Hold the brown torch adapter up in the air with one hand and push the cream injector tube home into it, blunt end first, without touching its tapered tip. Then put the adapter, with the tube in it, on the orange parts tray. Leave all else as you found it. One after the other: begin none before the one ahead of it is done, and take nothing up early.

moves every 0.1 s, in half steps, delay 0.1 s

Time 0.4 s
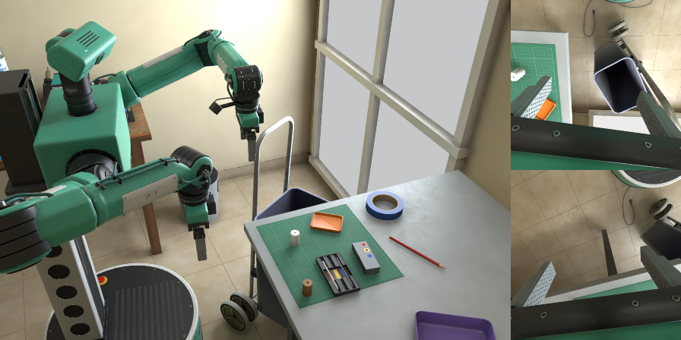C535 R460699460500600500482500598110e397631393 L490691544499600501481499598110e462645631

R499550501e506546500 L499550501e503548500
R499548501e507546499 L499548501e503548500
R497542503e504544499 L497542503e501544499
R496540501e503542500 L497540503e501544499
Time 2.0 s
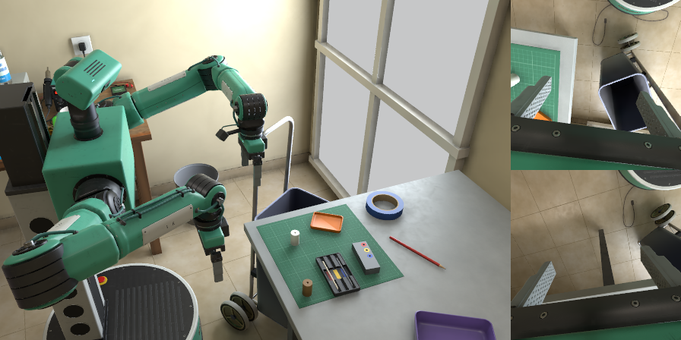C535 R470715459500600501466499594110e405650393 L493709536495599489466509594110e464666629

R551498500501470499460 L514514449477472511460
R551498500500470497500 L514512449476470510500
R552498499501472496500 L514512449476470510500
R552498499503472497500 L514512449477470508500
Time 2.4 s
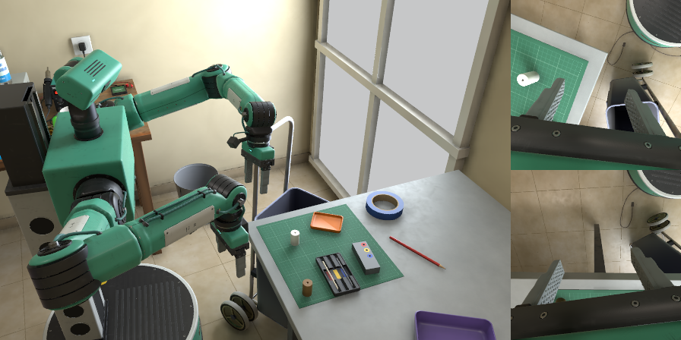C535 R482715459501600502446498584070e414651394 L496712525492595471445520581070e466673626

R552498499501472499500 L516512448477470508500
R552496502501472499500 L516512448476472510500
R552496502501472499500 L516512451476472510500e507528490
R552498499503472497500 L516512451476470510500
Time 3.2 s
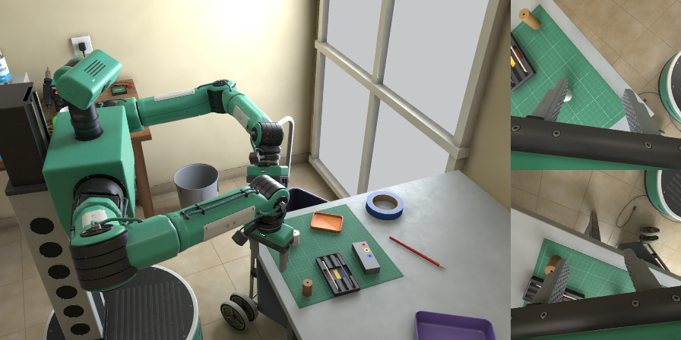C535 R505714458500600505416497554070e430648401 L504718503498580440414530541070e469684621

R552498499501472499500 L519512451476470510500
R552496499503472497500 L519510451477470508500
R551496500503472497500 L519510451477470508500
R551496500500472497500 L517508452477470508500
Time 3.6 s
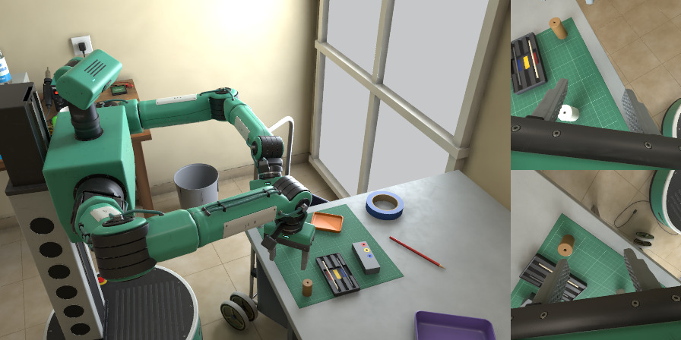C535 R516714457500600507407497535070e438647405 L508721491507569428405527517070e470690617

R552498499500472497500 L519510453476470510500
R552498499501472499500 L520510455476470510500
R551500500501472499500 L519510453477470508500
R551504500501472499500 L520508452477470508500
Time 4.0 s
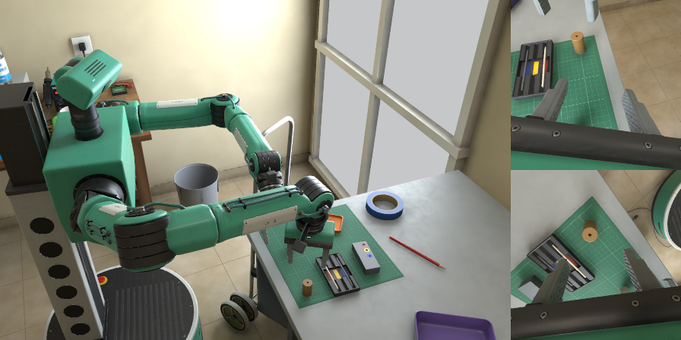C535 R528714457499600508401498515070e446647411 L513723481520557420403521491070e471692613

R549510502501472496500 L519510453477472508500
R551518503501472496500 L520510455476470510500
R551522506501472499500 L520508455476470510500
R549524507501472499500 L518510459477472508500
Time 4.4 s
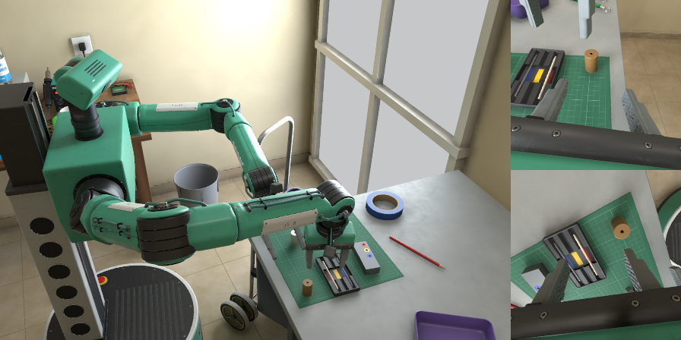C535 R540718457498600509400499494070e456650416 L517726471533545417406510468070e471695605

R547524507501472499500 L517510463480474508500
R540522503500476497500 L511506472484478507500
R531516503500482497500 L509504480489484506500
L504500490
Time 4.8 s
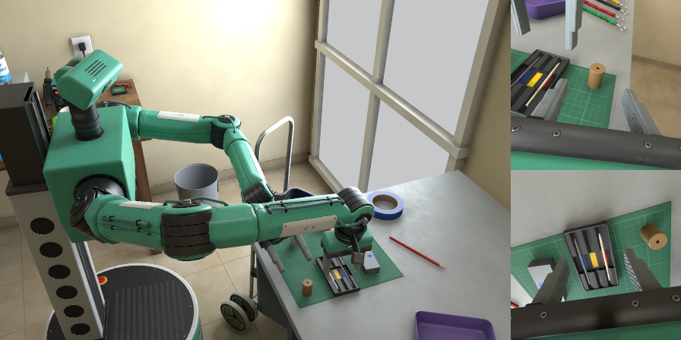C535 R549723458497599510403500476070e463653422 L520728464544538419412500453070e470707598

R503500503 L501498499497496500500
hold
R499496501500500500500 L496498501
hold
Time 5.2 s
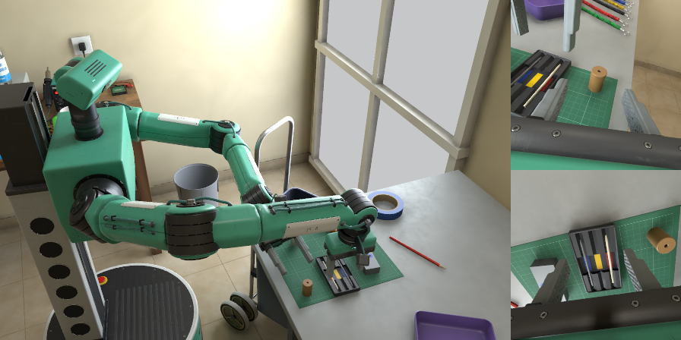C535 R549723458497599510403500475070e464654422 L521728464545537419413500451070e470709597

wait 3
R496496501 L496498501
R494494503 L494496503
hold
hold
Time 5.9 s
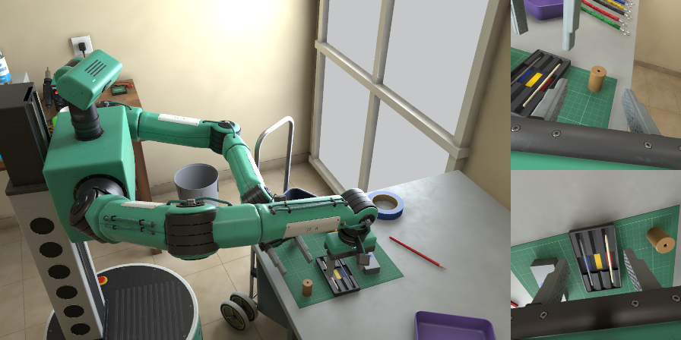C535 R549723458497599510403500475070e464654422 L520728464545537419413500451070e470709597

hold
L507506482500500500476e499490476
L516514462
L520518452501502499500
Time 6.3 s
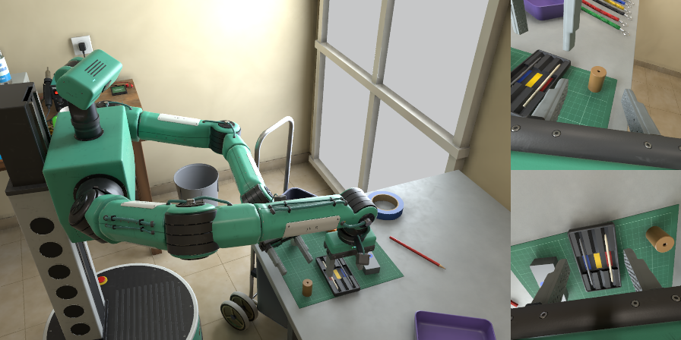C535 R549723459497599510403500475070e464653422 L522729461545537419413500451049e469708593

R497498500500500500460 L521522453
R497496503500500500460 L520514463
R497496503500500500460 L511510475
R497496503500500500473 L504502490
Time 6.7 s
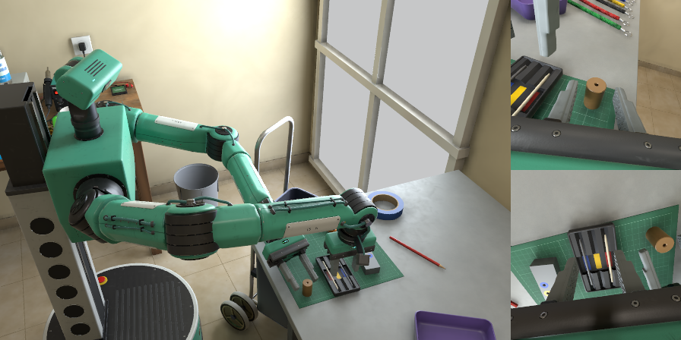C535 R549723458497599510403500475025e464653422 L526733452544538419412500452046e468707582

hold
hold
L497498500500500500460
L497498500500500500460
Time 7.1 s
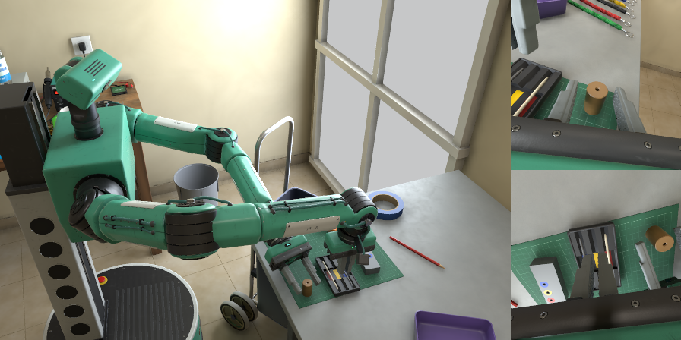C535 R549723459497599510403500475007e464653422 L527733451544538419412500452046e468707582

L496498501500500500460
L497498503500500500475
hold
hold
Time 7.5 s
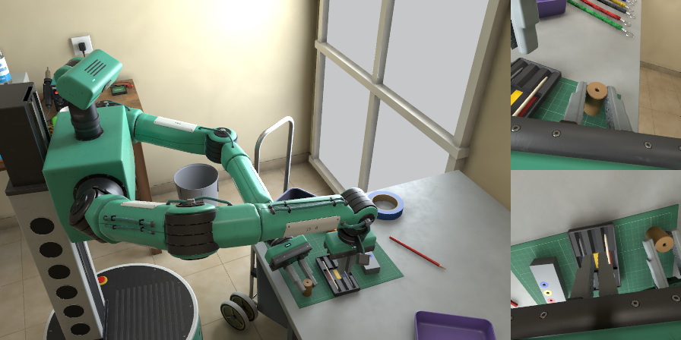C535 R549723458497599510403500475007e464653422 L527733451544538419412500452024e468707582

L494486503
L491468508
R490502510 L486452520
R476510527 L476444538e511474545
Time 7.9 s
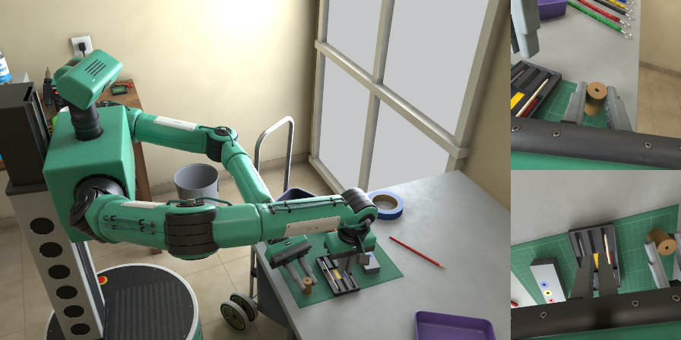C535 R549723459497599510403500475007e464653422 L526729452544538419412500452024e468704584

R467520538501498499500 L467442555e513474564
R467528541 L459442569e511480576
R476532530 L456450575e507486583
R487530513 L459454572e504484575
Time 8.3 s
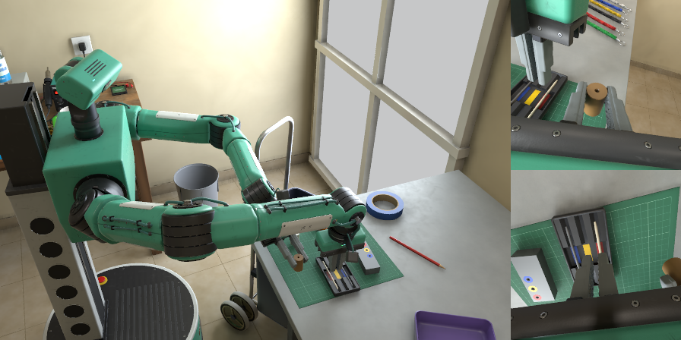C535 R543728466498599510403500475007e463653421 L520718464545538419412500452024e471700600

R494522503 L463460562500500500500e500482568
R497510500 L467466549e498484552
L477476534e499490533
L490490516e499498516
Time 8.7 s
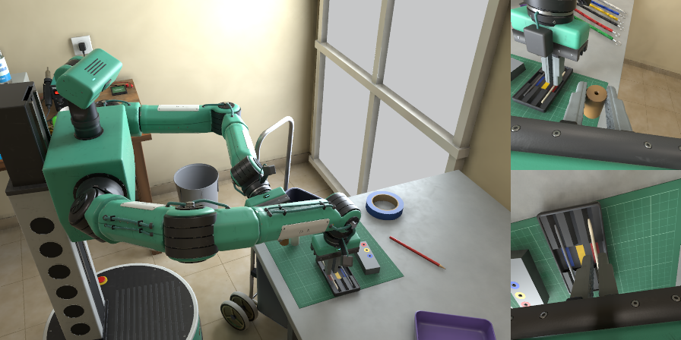C535 R542732467497599511403500475007e463655421 L513710476545538419412500452024e471697612

L497494503e500498500
Le500502497
hold
R499498501
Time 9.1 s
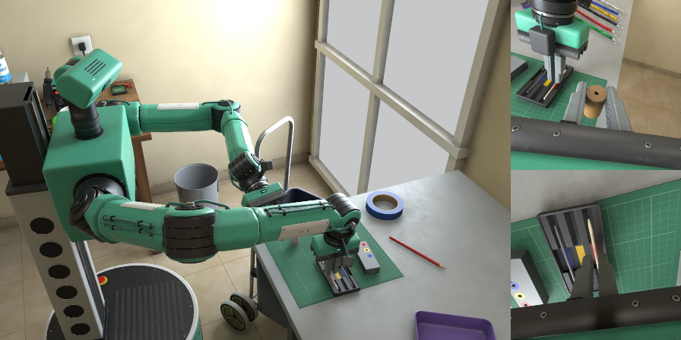C535 R543732467497599511403500475007e463654421 L512710477545538419412500452024e471697612

R499502501
R499506501
R497508500 L497498503
R497506500
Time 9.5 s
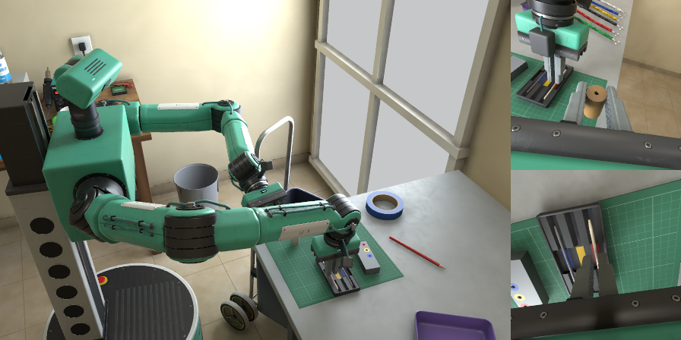C535 R543734467497599511403500475007e463655421 L512710477545538419412500452024e471697612

R497506500
R497504503
R497504503
hold
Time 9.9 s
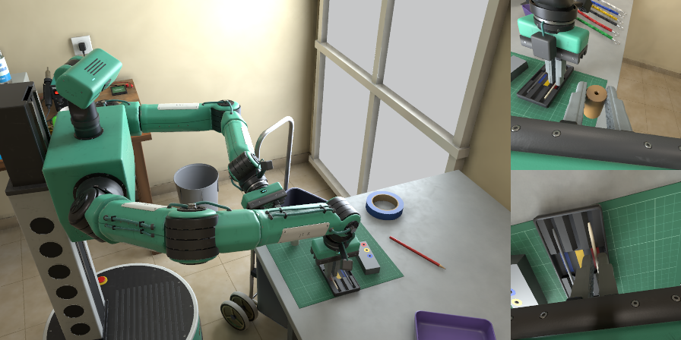C535 R543735467497599511403500475007e464655421 L512710477545538419412500452024e471697612

hold
R499498501500500500493
hold
hold
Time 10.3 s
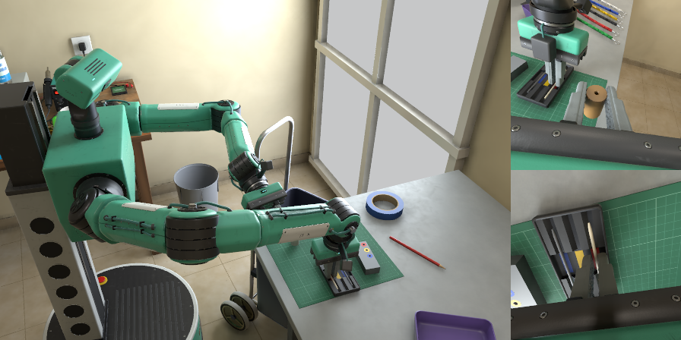C535 R543736467497599511403500475003e464655421 L512710477545538419412500452024e471697612

hold
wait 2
R497480500
R499460501500500497500
R499444507500494492500 L500494506501500507500
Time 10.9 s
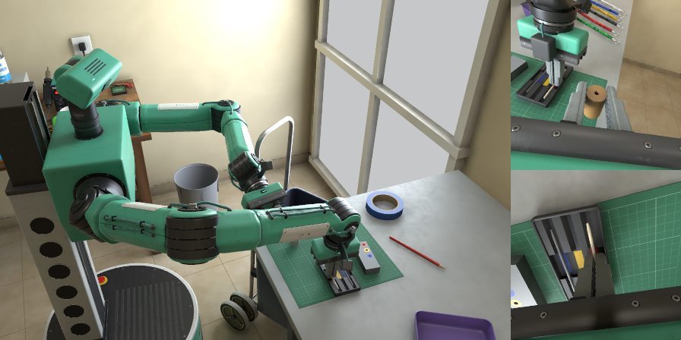C535 R543733467498599511403500475002e463654420 L512710477545538419412500452024e471697612

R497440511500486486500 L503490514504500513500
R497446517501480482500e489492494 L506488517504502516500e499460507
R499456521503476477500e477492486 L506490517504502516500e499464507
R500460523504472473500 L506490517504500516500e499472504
